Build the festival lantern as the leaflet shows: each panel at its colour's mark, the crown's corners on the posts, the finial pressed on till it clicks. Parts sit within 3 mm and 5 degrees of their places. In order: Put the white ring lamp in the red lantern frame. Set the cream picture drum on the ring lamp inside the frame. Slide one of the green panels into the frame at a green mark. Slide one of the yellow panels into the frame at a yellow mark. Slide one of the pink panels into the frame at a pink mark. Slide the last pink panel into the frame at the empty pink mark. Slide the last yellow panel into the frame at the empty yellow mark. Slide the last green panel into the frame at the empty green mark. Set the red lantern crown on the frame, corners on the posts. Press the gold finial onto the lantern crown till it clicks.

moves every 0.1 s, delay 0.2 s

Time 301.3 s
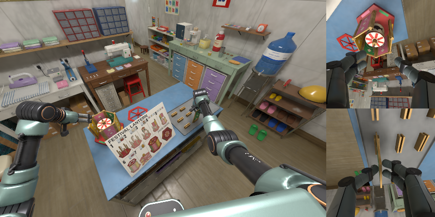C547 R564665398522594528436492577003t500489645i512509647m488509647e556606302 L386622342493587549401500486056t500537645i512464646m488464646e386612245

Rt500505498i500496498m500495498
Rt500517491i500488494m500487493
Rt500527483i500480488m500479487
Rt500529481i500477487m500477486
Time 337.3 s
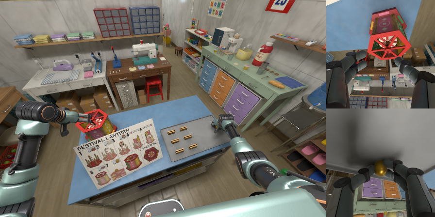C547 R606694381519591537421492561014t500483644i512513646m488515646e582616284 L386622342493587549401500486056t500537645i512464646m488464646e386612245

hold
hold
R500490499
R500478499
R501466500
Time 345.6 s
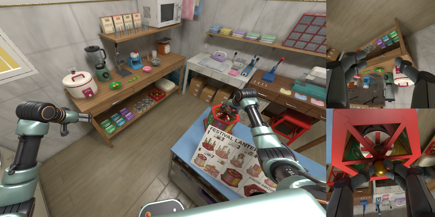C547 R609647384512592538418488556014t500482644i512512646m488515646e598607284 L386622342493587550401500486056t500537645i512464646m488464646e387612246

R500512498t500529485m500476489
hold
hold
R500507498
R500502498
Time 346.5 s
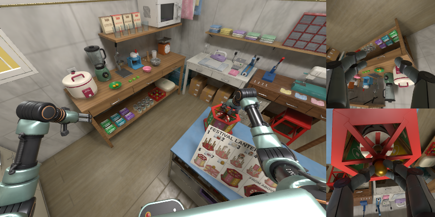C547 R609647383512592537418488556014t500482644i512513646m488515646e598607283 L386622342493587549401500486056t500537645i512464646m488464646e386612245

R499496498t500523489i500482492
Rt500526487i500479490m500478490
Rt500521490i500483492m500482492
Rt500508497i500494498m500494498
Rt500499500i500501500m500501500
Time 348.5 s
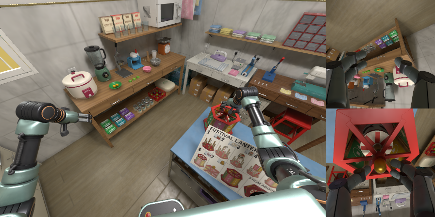C547 R609642383512592537418488556049t500466646i512532647m488532647e599605283 L386622342493587549401500486056t500537645i512464646m488464646e386612245

R491467470508500497500
R488478463510500496500
R487487466509500497500
R490492477506500498500
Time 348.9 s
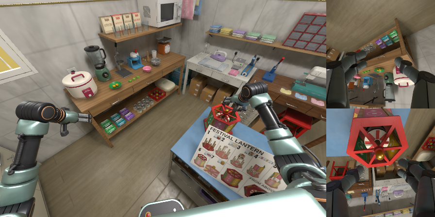C547 R604627371517586548418486555069t500456646i512543647m488542647e612601271 L386622342493587549401500486056t500537645i512464646m488464646e386612245

R495497489
R498499497
hold
hold
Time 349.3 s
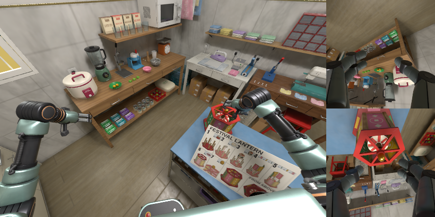C547 R602626367518584551417485554069t500456646i512543647m488543647e618596264 L386622342493587549401500486056t500537645i512464646m488464646e386612246

hold
hold
R500499497
hold
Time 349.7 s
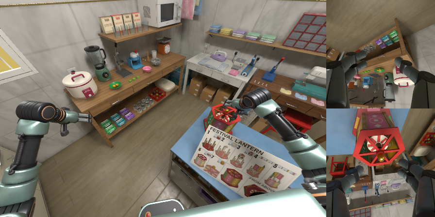C547 R602626367518584551417485554069t500456646i512543647m488543647e619596264 L386622342493587549401500486056t500537645i512464646m488464646e386612245

R500499498
hold
hold
hold
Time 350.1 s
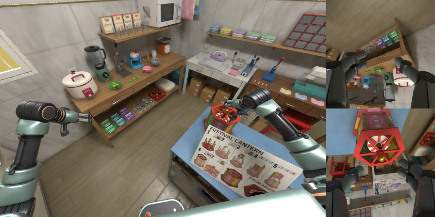C547 R602626366518584551417485554069t500456646i512543647m488543647e619595264 L386622342493587549401500486056t500537645i512464646m488464646e386612245

hold
hold
hold
hold
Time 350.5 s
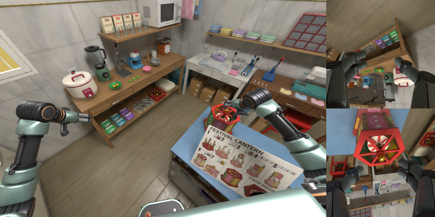C547 R602626366518584551417485554069t500456646i512543647m488543647e619595264 L386622342493587549401500486056t500537645i512464646m488464646e386612245

hold
hold
hold
hold
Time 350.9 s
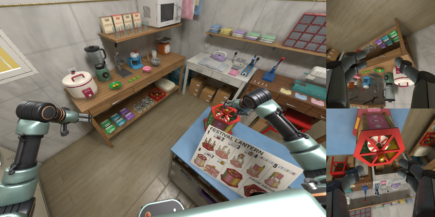C547 R602626366518584551417485554069t500456646i512543647m488543647e619595264 L386622342493587549401500486056t500537645i512464646m488464646e386612245

done
